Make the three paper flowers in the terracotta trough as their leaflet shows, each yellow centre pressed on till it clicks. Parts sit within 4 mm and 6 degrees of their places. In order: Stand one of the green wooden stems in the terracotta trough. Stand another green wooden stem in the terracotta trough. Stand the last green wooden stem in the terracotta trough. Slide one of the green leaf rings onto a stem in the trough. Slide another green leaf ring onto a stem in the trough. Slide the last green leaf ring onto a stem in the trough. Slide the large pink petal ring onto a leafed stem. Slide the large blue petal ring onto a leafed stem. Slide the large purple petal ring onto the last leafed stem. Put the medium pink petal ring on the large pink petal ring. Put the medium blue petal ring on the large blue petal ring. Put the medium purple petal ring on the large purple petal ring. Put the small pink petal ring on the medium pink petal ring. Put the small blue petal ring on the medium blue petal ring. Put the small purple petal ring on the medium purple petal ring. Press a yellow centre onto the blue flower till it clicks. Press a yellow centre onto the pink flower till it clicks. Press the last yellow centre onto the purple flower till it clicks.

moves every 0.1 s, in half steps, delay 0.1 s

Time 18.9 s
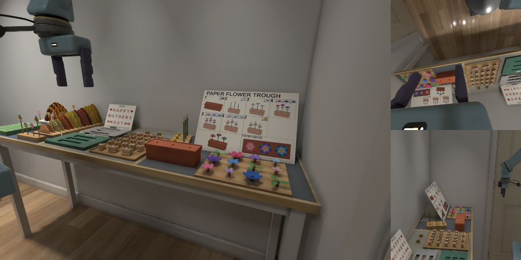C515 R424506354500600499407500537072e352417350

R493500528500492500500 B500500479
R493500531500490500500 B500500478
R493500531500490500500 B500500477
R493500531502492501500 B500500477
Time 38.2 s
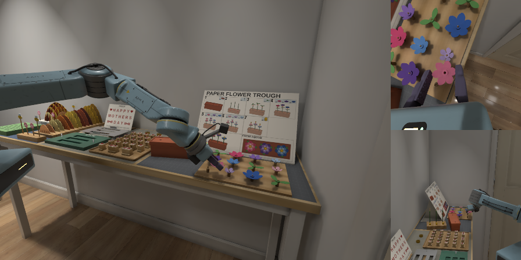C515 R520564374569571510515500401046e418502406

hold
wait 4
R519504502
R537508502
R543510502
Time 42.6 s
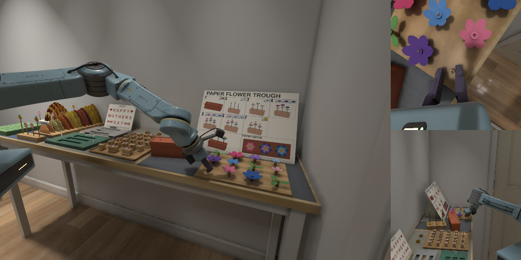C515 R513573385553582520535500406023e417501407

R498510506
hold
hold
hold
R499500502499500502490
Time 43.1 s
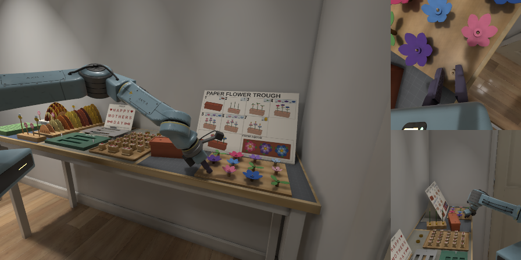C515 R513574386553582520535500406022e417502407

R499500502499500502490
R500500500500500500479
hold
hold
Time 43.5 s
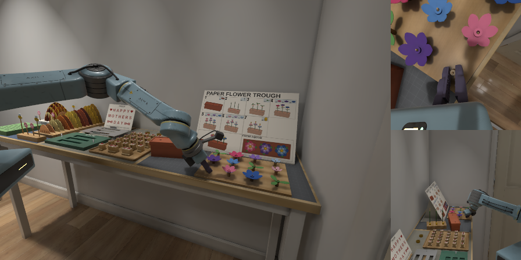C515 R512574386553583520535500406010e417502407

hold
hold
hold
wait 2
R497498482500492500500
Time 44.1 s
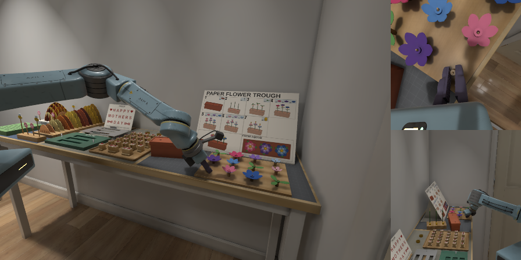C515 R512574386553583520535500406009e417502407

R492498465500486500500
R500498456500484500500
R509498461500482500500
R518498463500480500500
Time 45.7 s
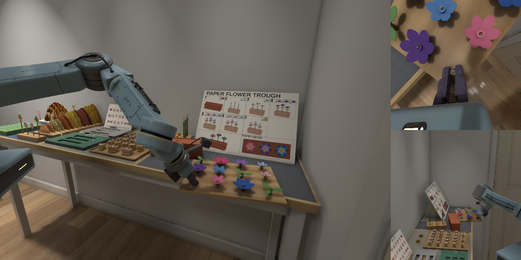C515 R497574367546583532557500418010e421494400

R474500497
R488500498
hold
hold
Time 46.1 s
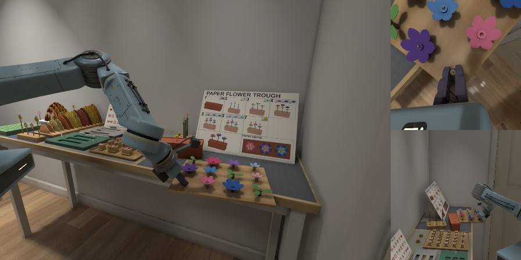C515 R492574366546583533557500418009e420493401

hold
hold
R500500500500500500513
hold
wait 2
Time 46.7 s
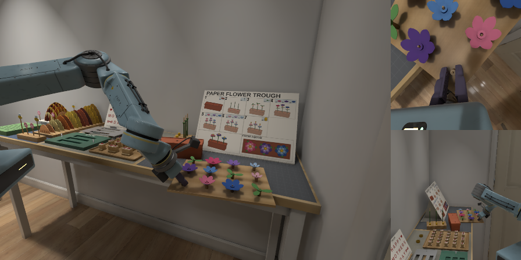C515 R492574366546583533557500418023e420493401

R503494497
R505482494501500498500
R504468501504502495500
R499454520504502493500
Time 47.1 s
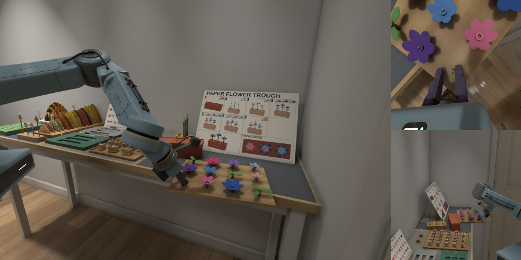C515 R493571366547582533557501418023e419490400

R495452550505502491500
R489464579506502489500e452478546
R485474597507502488500e443490557
R486476602507502488500
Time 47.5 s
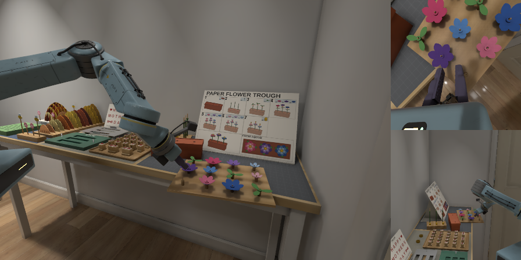C515 R492563378553577536556500417023e410485409

R487476601507502488500
R486478599509502489500
R484478601508502491500
R486476599506504489500e435502545
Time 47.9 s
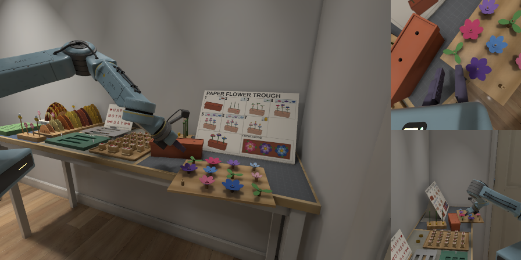C515 R489557400560570539554500416023e397482419

R484476601507502488500e435508545
R484478601507502488500
R486480599506502489500
R486484599506502489500
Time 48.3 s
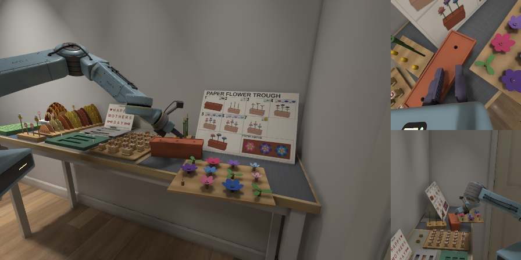C515 R486552422566563541553500415023e383484428

R486486592506502489500
R488492578508502491500
R491496555506502492500
R495498535
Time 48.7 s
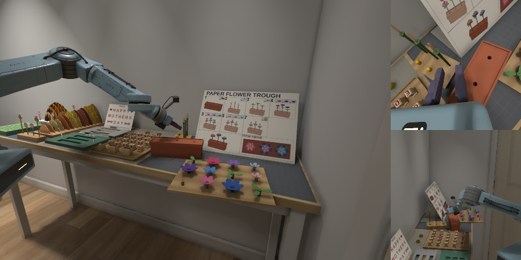C515 R483550441571556543551500414023e375487433

R497498516
hold
hold
R500500500
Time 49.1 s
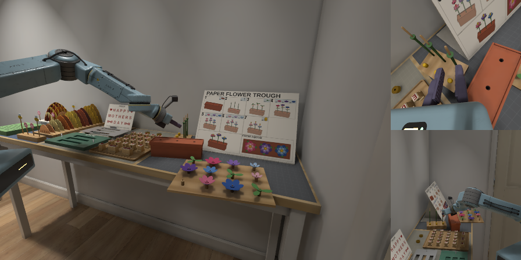C515 R483550444572555543551500414023e374488433

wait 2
R515508504501500498504
R528516510
R530518514
R521510515
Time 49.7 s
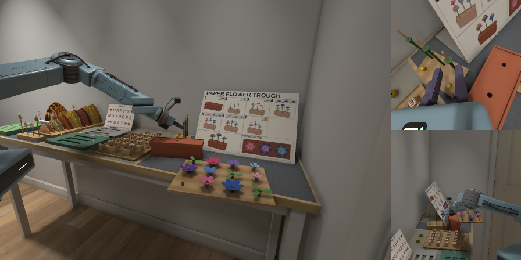C515 R487552446572554543551500414027e377491433

R514506514
R507502514e500512503
hold
hold
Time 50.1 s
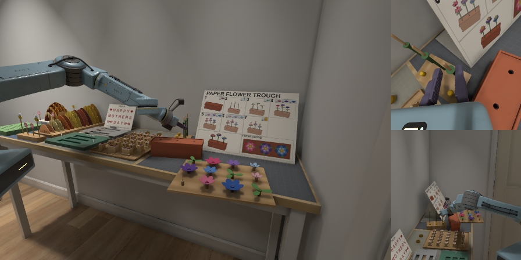C515 R489553448572554543551500414027e378493433

R500500500
hold
R500500500500500500474
hold
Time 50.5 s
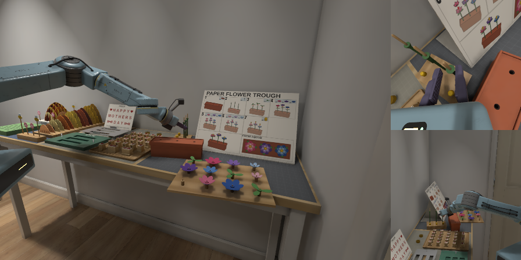C515 R489553448572554543551500414025e378493433

hold
hold
hold
hold
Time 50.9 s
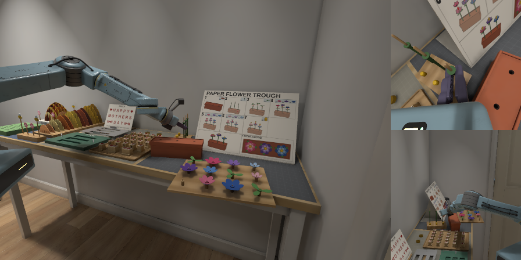C515 R489553448572554543551500414005e378493433

hold
hold
R500472500
R500446500
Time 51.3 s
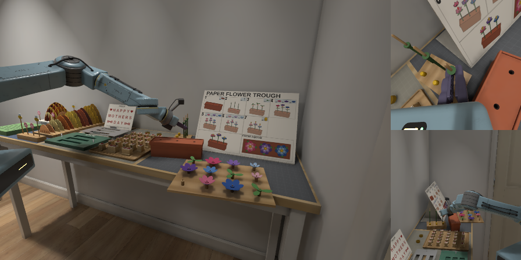C515 R489551448572554543551500414004e378492433

R501436498
R505440494498498499500
R511432483498496499500
R517428470500496500500
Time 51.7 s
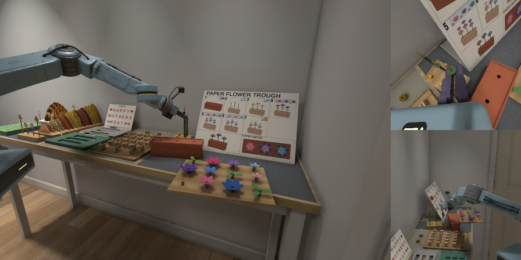C515 R490537447572554544552499415004e378481429

R529448449500496500500
R538480435500496500500
R538508438
R528520453500498500500e539516488
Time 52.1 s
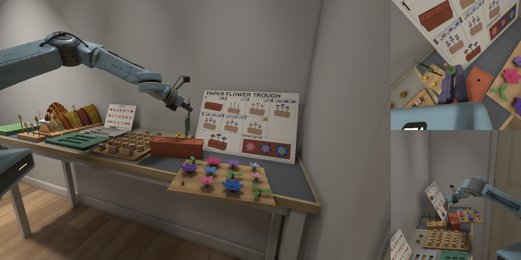C515 R497531434571554545554500416004e386475422

R516522474
R507516488
hold
R500502500
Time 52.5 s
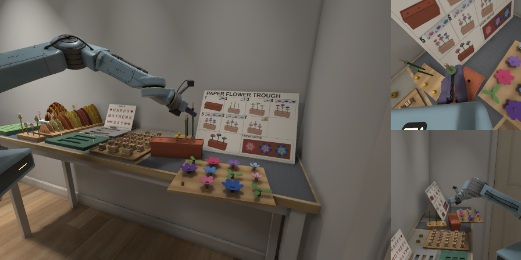C515 R499534431571554546555499416004e389478422

R500500500
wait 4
R504502483
R508506465
R508512468
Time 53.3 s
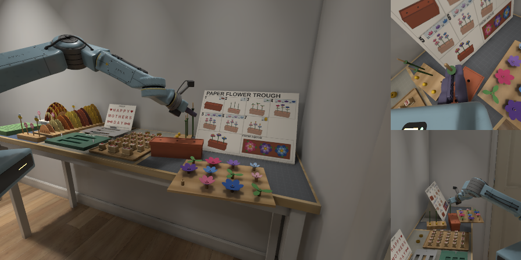C515 R500535428571554546555499416004e391477421

R505516481
R501518493
R501518496
R500512500
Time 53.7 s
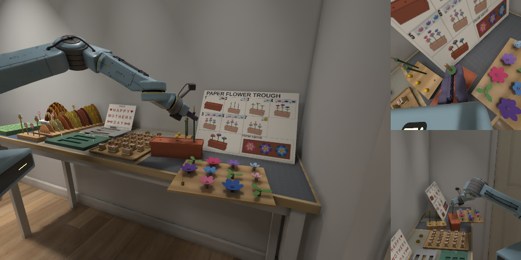C515 R501538424571554546555499416004e393479420

hold
R500500500
hold
hold
R500520500
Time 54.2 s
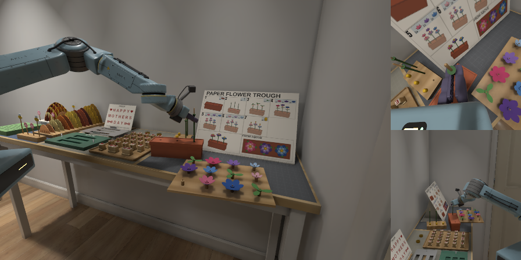C515 R501539424571554546555499416004e393480420

R500540500
R501550498
R500546497
R498536499
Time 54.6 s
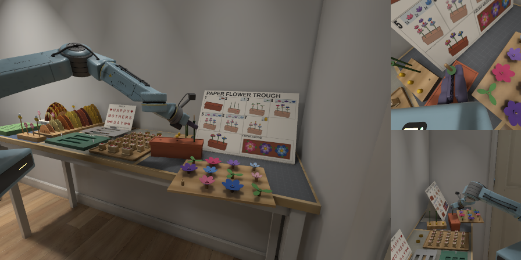C515 R501548424571554546555500416004e395486422

R500522500499500502500
R500512500
hold
hold
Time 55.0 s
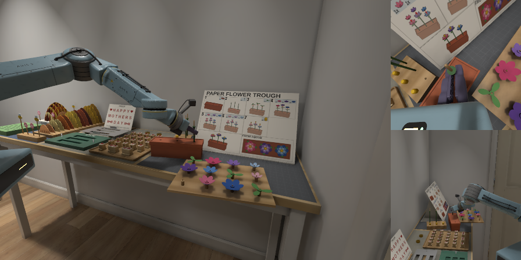C515 R501552424570554546555499416004e396488422

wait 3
R498498499
hold
hold
R498498499500500500520
hold
hold
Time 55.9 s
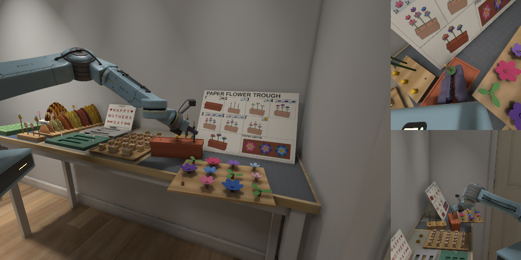C515 R501551424570554546555500416014e396487422

hold
hold
hold
R498498493
R491494482
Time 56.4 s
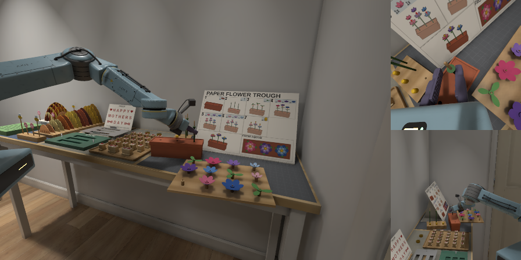C515 R500551424570554546555500416026e396487422

R473490476
R450488479e468476510
R440490507e452480520
R446496546e443492528
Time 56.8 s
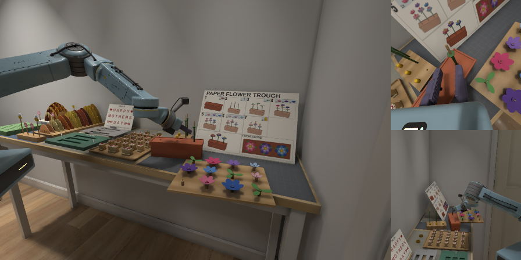C515 R491549421570554546555500416026e389483424

R462502580e446506531
R478504593500500500500e453516529
R488504594
R491504593
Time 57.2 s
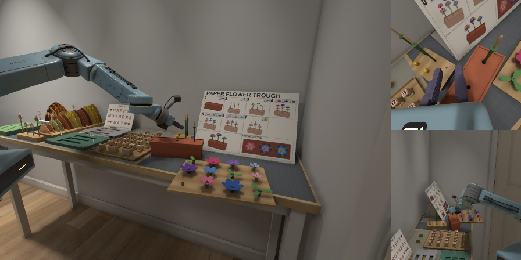C515 R486549440570554546555500416026e379485430

R492500582
R493500562
R495500540503500500500
R498500522
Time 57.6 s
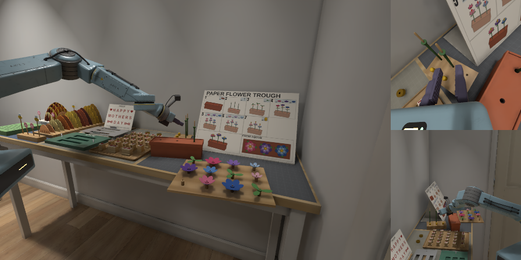C515 R484549454570554546555500416026e376487432

R501500508500500500500
hold
hold
hold
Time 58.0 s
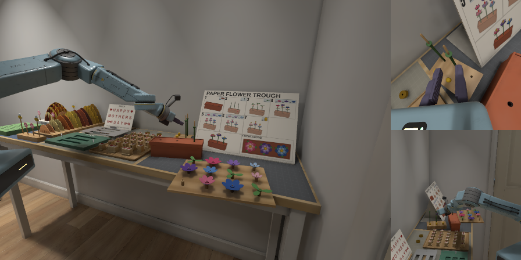C515 R485550455570554546555500416026e376487432

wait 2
R512510507
R526518516
R529518519
R522512518
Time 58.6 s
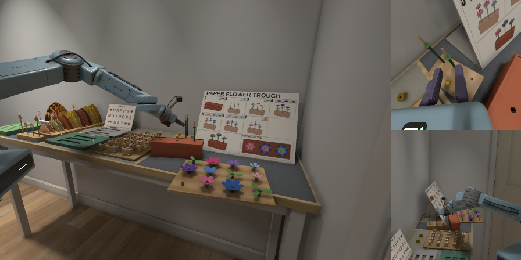C515 R488552457570554546555500416026e380491432

R514506517
R507502516
hold
hold
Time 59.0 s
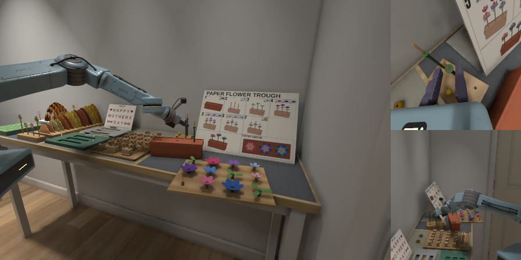C515 R491553461570554546555500416026e381492431

R500500500
hold
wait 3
R500502500
hold
